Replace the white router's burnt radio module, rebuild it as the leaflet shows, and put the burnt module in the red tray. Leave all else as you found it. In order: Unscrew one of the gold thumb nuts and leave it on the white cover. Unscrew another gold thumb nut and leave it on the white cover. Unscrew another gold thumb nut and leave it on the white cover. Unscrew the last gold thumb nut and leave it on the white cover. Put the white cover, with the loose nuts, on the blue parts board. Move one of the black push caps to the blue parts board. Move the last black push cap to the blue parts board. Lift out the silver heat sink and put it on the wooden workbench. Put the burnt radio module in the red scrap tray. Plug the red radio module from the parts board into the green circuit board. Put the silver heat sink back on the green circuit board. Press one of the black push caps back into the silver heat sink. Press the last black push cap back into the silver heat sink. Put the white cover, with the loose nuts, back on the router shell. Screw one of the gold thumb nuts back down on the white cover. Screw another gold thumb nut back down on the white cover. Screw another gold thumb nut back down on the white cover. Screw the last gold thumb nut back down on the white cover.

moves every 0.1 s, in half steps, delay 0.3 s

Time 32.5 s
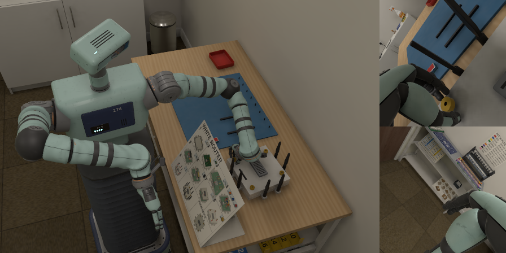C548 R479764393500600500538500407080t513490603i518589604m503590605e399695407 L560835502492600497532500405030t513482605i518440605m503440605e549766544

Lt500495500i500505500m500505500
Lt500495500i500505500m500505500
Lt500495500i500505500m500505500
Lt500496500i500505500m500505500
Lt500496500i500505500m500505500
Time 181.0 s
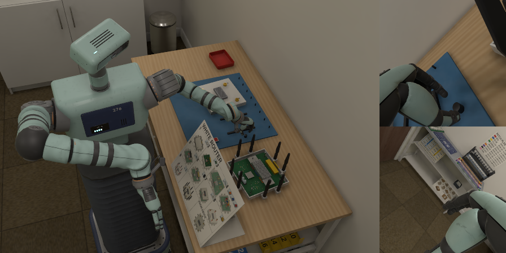C548 R479764393500600500538500407080t513490603i518589604m503590605e399695407 L578840547505600501409505459018t513481605i513439606m506463562e491789576

hold
hold
hold
hold
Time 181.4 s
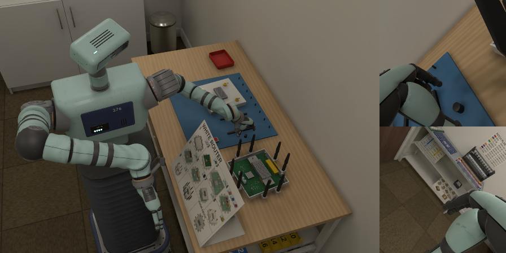C548 R479764393500600500538500407080t513490603i518589604m503590605e399695407 L578840547505600501409505459058t512508604i512412604m506463562e491789576

L498480500t500492500i500505501
L498464498500504500500t500488497i500510498
L500456490500516500500t500485491i500511495
L504456479498528500500t500487487i500512488
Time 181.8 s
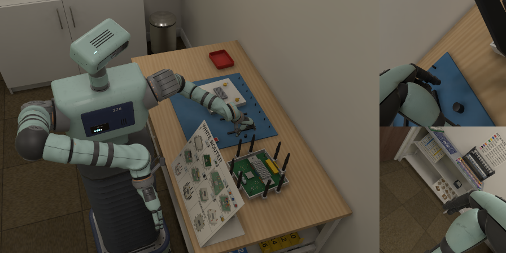C548 R479764393500600500538500407080t513490603i518589604m503590605e399695407 L578838547505600501409505459058t513509604i512413604m506463562e491789576

L505460475500534502500t500489490i500511489e522454528
L505468473500536502500t501489494i501510492
L505472473498536502500t501490498i501510497
L505472473498536500500t501495499
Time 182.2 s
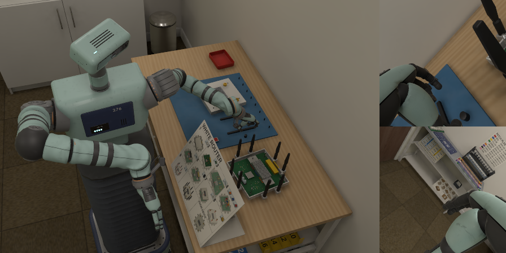C548 R479764393500600500538500407080t513490603i518589604m503590605e399695407 L579830543504600500403504477032t513491593i513430594m506463562e494781581

L505470473500536500500
L505470473500536502500i500503500e522472508
L505470473500536502500e517484503
L505472473500536500500t500498500e514492499
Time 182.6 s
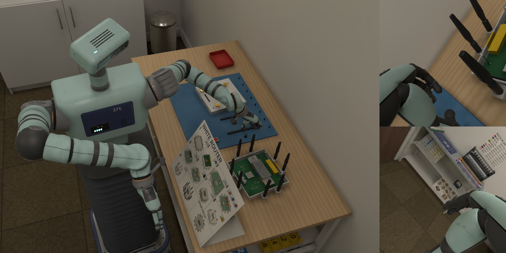C548 R479764393500600500538500407080t513490603i518589604m503590605e399695407 L581824536503600500400503504019t514482591i514439592m506463562e499773585

L505472473500536500500t500499500i501502500e514496497
L505470471500538500500t500497499i501505498m500500498e517500495
L505470471500538500500t500499500i500501500m499500500e519502492
L505472473500536502500t500499500i499499500e526490495
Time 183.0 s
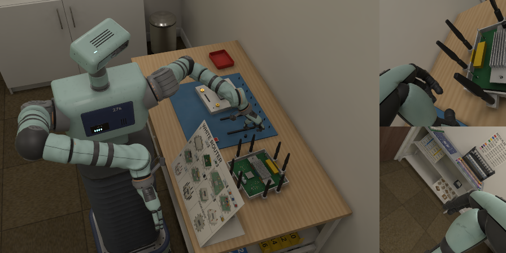C548 R479764393500600500538500407080t513490603i518589604m503590605e399695407 L582819530502600500405502531017t514481590i514441592m506463562e502770585

L505472473500536502500m500500501
L505470473500536500500
L505470473500536500500
L505472473500536500500
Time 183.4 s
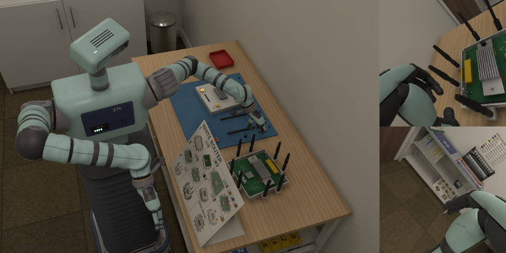C548 R479764393500600500538500407080t513490603i518589604m503590605e399695407 L584813524501600500418501557015t514480590i514442591m505463562e508768584

L505472473500536500500
L503472475502534500500
L503478481502524500500
L500486490500516500500
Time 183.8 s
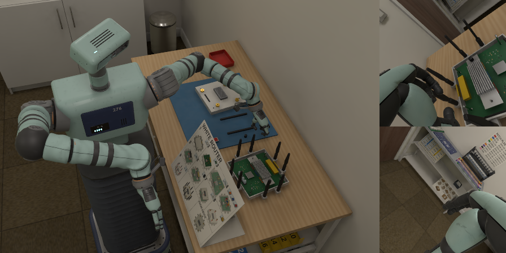C548 R479764393500600500538500407080t513490603i518589604m503590605e399695407 L585807517501600500437501577015t514480590i514442591m505463562e515762583

L497490494
hold
hold
hold
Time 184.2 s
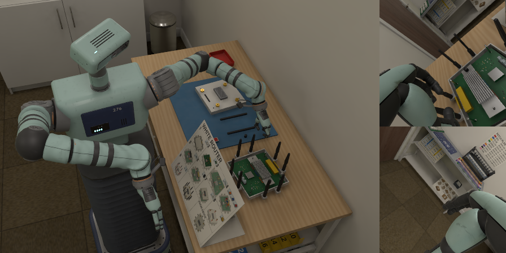C548 R479764393500600500538500407080t513490603i518589604m503590605e399695407 L586805514501600501448500585015t514480590i514442591m505463562e519760581

hold
B501500500
B509499503
B521499506
B526499508
B521499506
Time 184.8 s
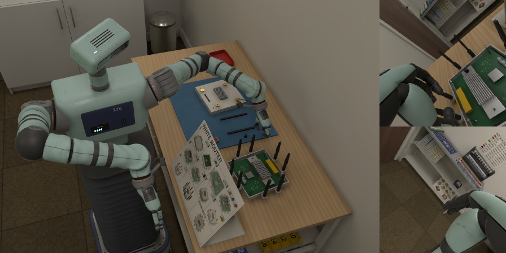C548 R479764393500600499538499408080t513490603i518589604m503590605e400695406 L586804514501600500447500585015t514480590i514442591m505463562e519760580

hold
L496496509
hold
hold
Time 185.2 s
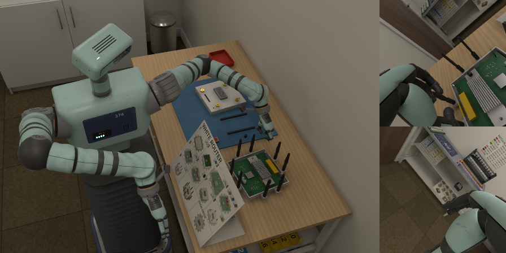C548 R485765383500600501540501408080t513490603i518589604m503590605e404695398 L590805507501600502446499584015t514480590i514442591m505463562e521760574

hold
hold
hold
hold
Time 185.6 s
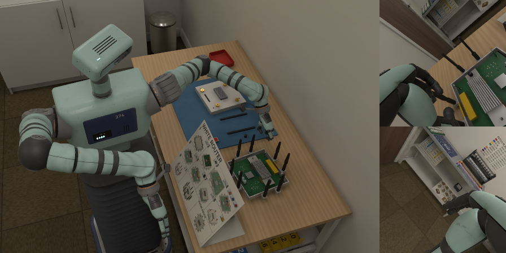C548 R484763387500600499540499408080t513490603i518589604m503590605e404695398 L588804510502600500446501584015t514480590i514442591m505463562e520760574

hold
hold
L494500499500506500500
L492506489500512500500
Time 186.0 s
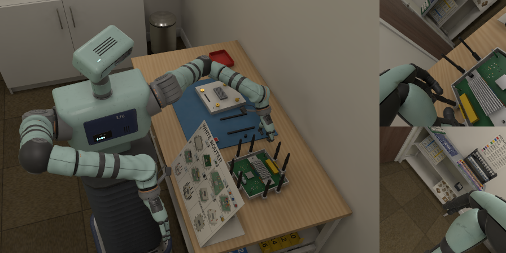C548 R485765384500600500540500408080t513490603i518589604m503590605e404695398 L589805508501600501446500584015t514480590i514442591m505463562e521760574

L488512478500520500500
L484518470502528500500
L484522468502534500500
L484522468500536500500
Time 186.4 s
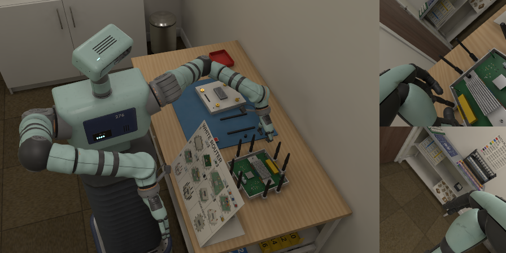C548 R484764386500600500540500408080t513490603i518589604m503590605e404695398 L588806507501600501452500587015t514480590i514442591m505463562e522762573

L486522470500536498500
L488522470500536498500
L491524471502536500500
L495524472502536500500
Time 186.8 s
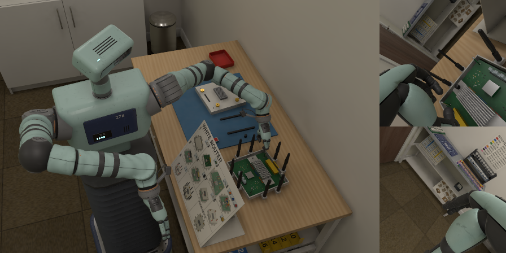C548 R484764385500600500540500408080t513490603i518589604m503590605e404695398 L585812500502600501476499597015t514480590i514442591m505463562e526765569

L499522472500534498500
L501522473500534498500
L503522475502536500500
L505522475502536498500
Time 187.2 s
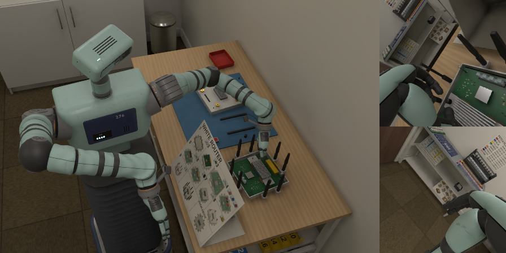C548 R484764385500600500540500408080t513490603i518589604m503590605e404695398 L584818493503600502503498600015t514480590i514442591m505463562e532769562

L508522476500534498500
L512524477502534498500
L516524477502534498500
L518522476500536498500
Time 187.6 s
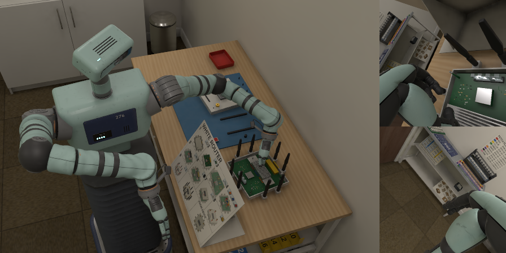C548 R484764385500600500540500408080t513490603i518589604m503590605e404695398 L586824487504600501530497595015t514480590i514442591m505463562e539772553

L520522478500536498500
L523522479502534498500
L525520481502534498500
L523518481501532496500
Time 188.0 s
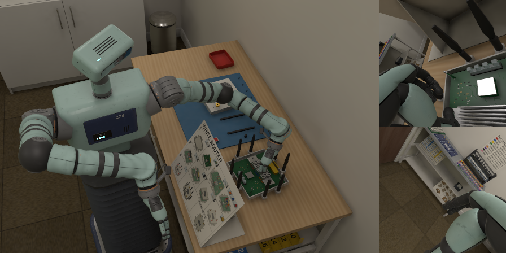C548 R484764385500600500540500408080t513490603i518589604m503590605e404695398 L590830482505600500555497584015t514480590i514442591m505463562e545775539

L516514487501524496500
L509508492500514498500
L504500497500506498500
hold
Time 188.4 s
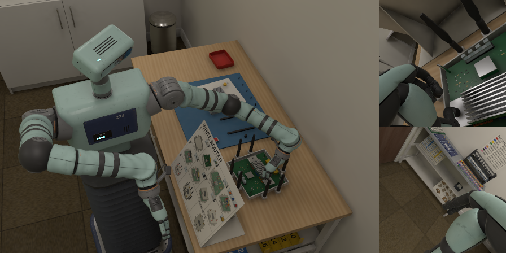C548 R484764385500600500540500408080t513490603i518589604m503590605e404695398 L596835478506600499574496568015t514480590i514442591m505463562e550776525

hold
hold
L500512498
L501526494502500500500
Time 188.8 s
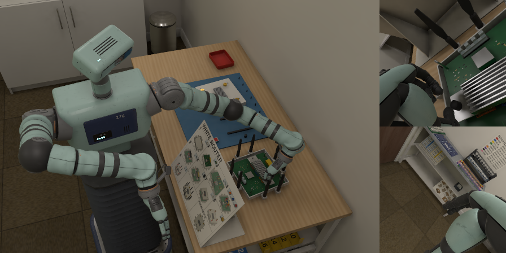C548 R484764385500600500540500408080t513490603i518589604m503590605e404695398 L597836477507600499576495564015t514480590i514442591m505463562e551776523

L499530494
L496528499
L496514501
L496502503
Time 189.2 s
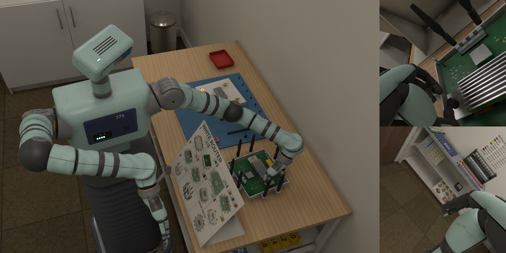C548 R484764385500600500540500408080t513490603i518589604m503590605e404695398 L598840476507600500576495564015t514480590i514442591m505463562e551778518

hold
hold
Lt500498500i500502500
Lt501495500i501505500
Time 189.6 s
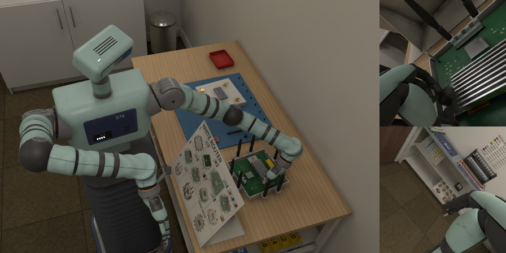C548 R484764385500600500540500408080t513490603i518589604m503590605e404695398 L597844476507600500576495564015t514480590i514442591m505463562e551779517

hold
Li500505500
Lt500498500i500505500
Li500505500
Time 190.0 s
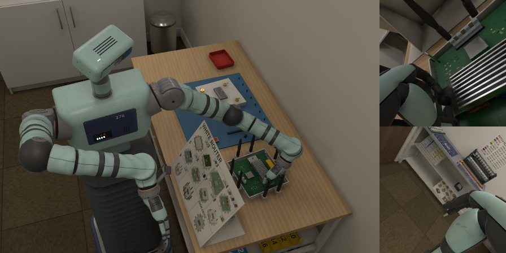C548 R484764385500600500540500408080t513490603i518589604m503590605e404695398 L598844476507600500576495564009t515476590i515446591m505463562e551779517

Lt500498500i501505500
Lt500497500i500499500
Lt500498499i501503498
Lt501490495i502511494m500500498
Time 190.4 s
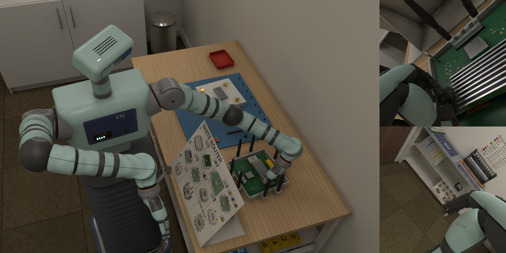C548 R484764385500600500540500408080t513490603i518589604m503590605e404695398 L597844476507600500576495564005t515474591i515450592m505463562e551779517

Lt502484490i504517489m500500497
Lt502482489i504518488
Lt502480488i504519487m500500497
L498492500
L498492500t503480488m500500497
L496492501
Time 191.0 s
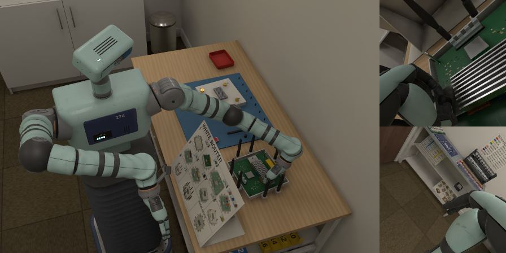C548 R484764385500600500540500408080t513490603i518589604m503590605e404695398 L597844476507600500576495564003t515473590i515451591m505463559e551779517

hold
Lt503480487m500500498
hold
Lm499504503
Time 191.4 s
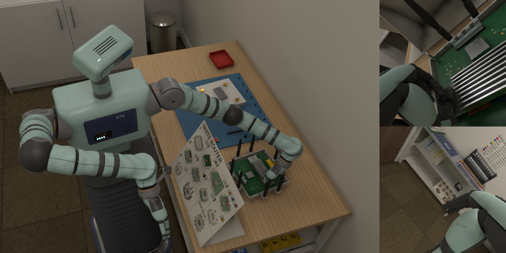C548 R484764385500600500540500408080t513490603i518589604m503590605e404695398 L597844476507600500576495564003t515472591i516452592m506463556e551779517

Lm499501508
Lm499499509
Lm500499509
Lm500501507
Lm500502505
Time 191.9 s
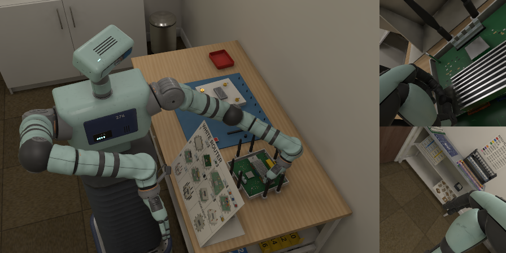C548 R484764385500600500540500408080t513490603i518589604m503590605e404695398 L597844476507600500576495564002t515472591i516452592m505465562e551779517

Lm500502505
Lm500501506
hold
hold
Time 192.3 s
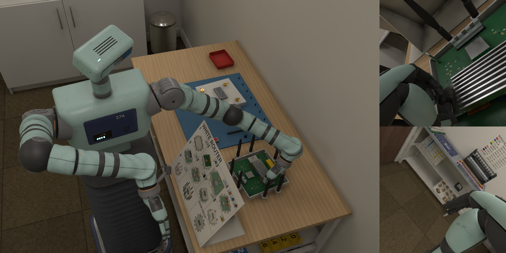C548 R484764385500600500540500408080t513490603i518589604m503590605e404695398 L597844476507600500576495564001t515472591i516452592m505466570e551779517

Lm500501506
hold
Lm500500506
Lm500499506
Lm500498507
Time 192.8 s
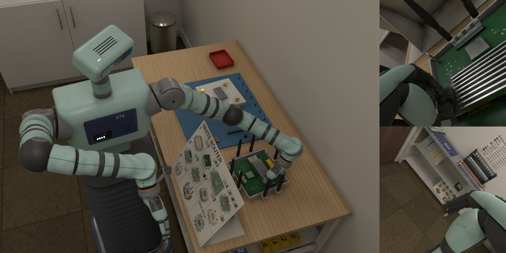C548 R484764385500600500540500408080t513490603i518589604m503590605e404695398 L597844476507600500576495564000t515472591i516452592m505468578e551779517

Lm499497507
Lm499496508
hold
hold
Lm501499505
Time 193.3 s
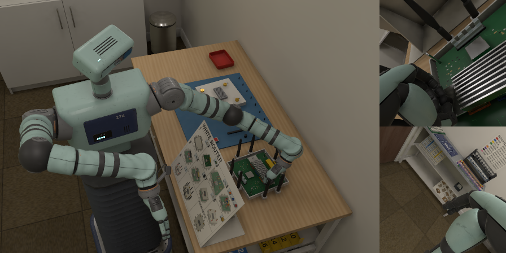C548 R484764385500600500540500408080t513490603i518589604m503590605e404695398 L597844476507600500576495564000t515472591i516452592m504468584e551779517

Lm500496507
Lm500493508
Lm500489509
Li503515490m499489509
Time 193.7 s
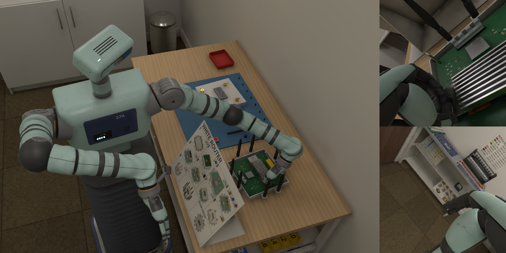C548 R484764385500600500540500408080t513490603i518589604m503590605e404695398 L597844476507600500576495564001t515472591i516452592m505466590e551779517

Li502512493m502491507
Li502513492m502494506
Lt503483487i503515491m502499503
hold
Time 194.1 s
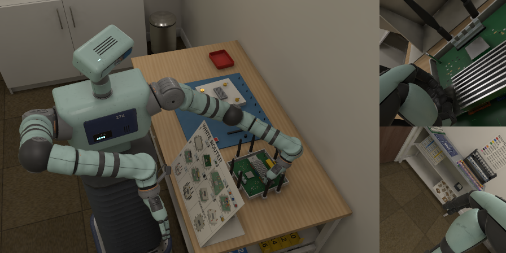C548 R484764385500600500540500408080t513490603i518589604m503590605e404695398 L598843476507600499576495564003t515470591i515450593m504458598e551779517

hold
L496500501m499506494
Lm499508492
Lm500509491
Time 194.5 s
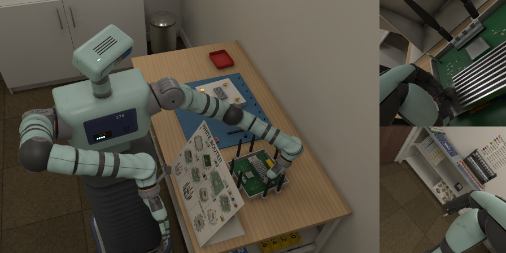C548 R484764385500600500540500408080t513490603i518589604m503590605e404695398 L598843476507600499576495564002t515468591i516449594m505458599e551779517

Lm500506493
Lt502488491i503513493m500502498
Lt500496497i501505498m500499501
Lt500501500i499500500m500498502
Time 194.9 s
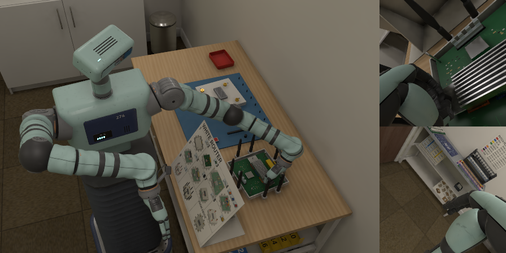C548 R484764385500600500540500408080t513490603i518589604m503590605e404695398 L598843476507600500576495564000t515468591i515449593m504467590e551779517

Lt501502500i497499500m500498502
Lt501502500i499499500m500498502
Lt500502499i499498499
Lt500506499i499495499m500502493
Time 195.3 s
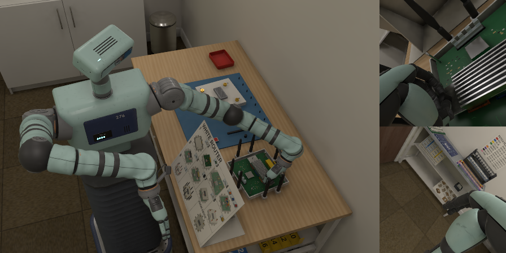C548 R484764385500600500540500408080t513490603i518589604m503590605e404695398 L598843476507600500576495564000t515470591i515447594m504466591e551779517

Lt499511499i499492498m501503482
Lt498514500i499491498m500501478
Lt497506500i499496499m500498482
Lt499500500i499500499m500497489
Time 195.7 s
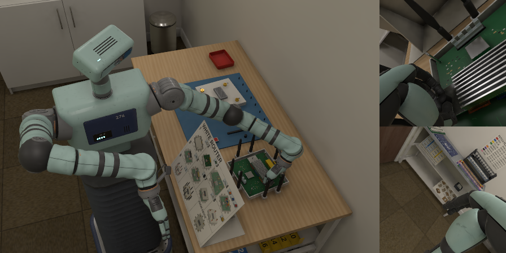C548 R484764385500600500540500408080t513490603i518589604m503590605e404695398 L598843476507600500576495564008t515476590i514443593m505467584e551779517

Li500503500
Lt501498500m500499497
Lm500499498
Lt500499500i500501500m500499498
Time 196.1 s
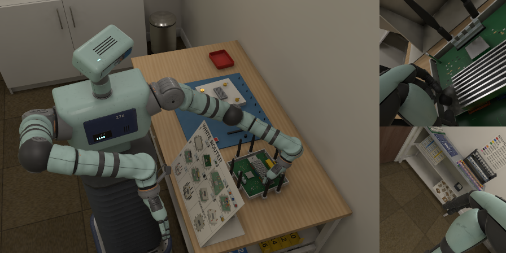C548 R484764385500600500540500408080t513490603i518589604m503590605e404695398 L598843476507600500576495564017t513481591i514439592m505465565e551779517

L496494501t500499500
L496484501
L498472502
L498468502
L496470501
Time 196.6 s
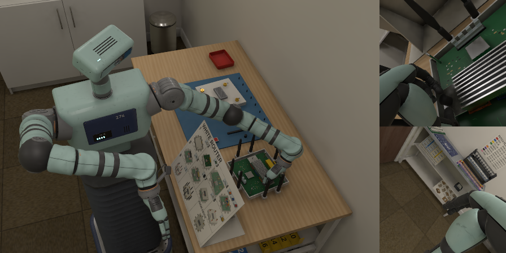C548 R484764385500600500540500408080t513490603i518589604m503590605e404695398 L598842476507600500576495564015t514480591i514441592m505463563e551778518

L496480501
hold
hold
hold
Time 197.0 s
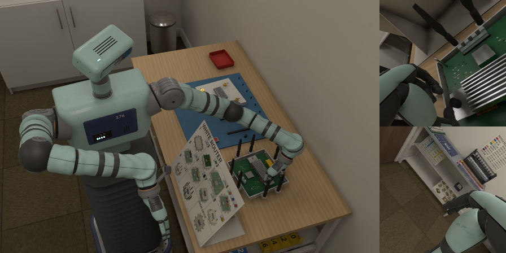C548 R484764385500600500540500408080t513490603i518589604m503590605e404695398 L598837476507600500576495564015t514480591i514441592m505463563e551777521

Lt500501501i500499502
Lt501505507i499493508
Lt500516513i498482513
Lt502526512i499476510
Lt500525506i500480504
Lt498516500i501488499
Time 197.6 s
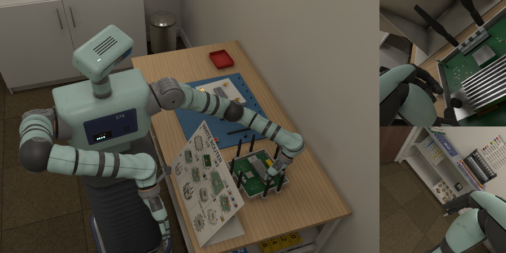C548 R484764385500600500540500408080t513490603i518589604m503590605e404695398 L598837476507600500576495564025t514485598i513433601m505463563e551777521

hold
hold
hold
L496484501498500502500t500495501i500505501
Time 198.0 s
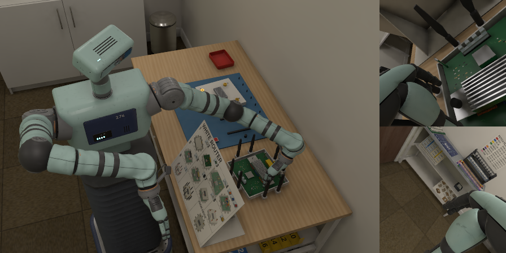C548 R484764385500600500540500408080t513490603i518589604m503590605e404695398 L598837476507600500576495564059t514509604i513412604m505463563e551777521

L494474503496500503500t500489501i500511501
L494478503495500505500t500487501i500511500
L494488503495500505500t500488500
L494494503496500503500t500489500i500507499
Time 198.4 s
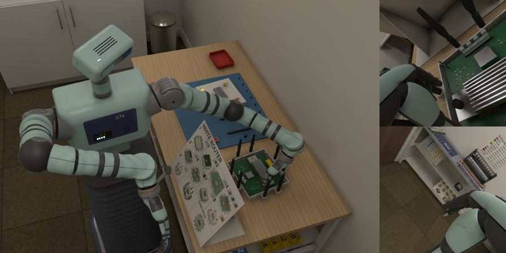C548 R484764385500600500540500408080t513490603i518589604m503590605e404695398 L597835476506600499576496564051t513505604i513419606m505463563e551776522

Lt500489500i500511500
Lt500489500i500512500
Lt500491500i500511500
Lt500492500i500505500
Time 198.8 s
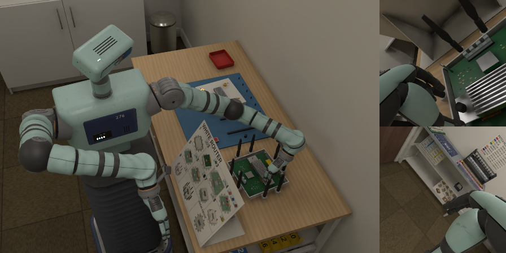C548 R484764385500600500540500408080t513490603i518589604m503590605e404695398 L597834477503600496576500564031t513491605i513431605m505463563e552776522

Lt500500499i500504499
Lt500495498i501509498m500500498
Lt499500500i500501500m500500499
L498506500t500495500i500504500
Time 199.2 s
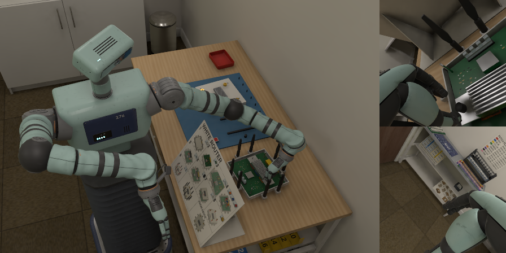C548 R484764385500600500540500408080t513490603i518589604m503590605e404695398 L597834477503600496576500564017t513482605i513441605m505463562e552776522

L498518502t500501501i499496501m500500501
L496524503t500499500
L496522503t500501500
L496512501
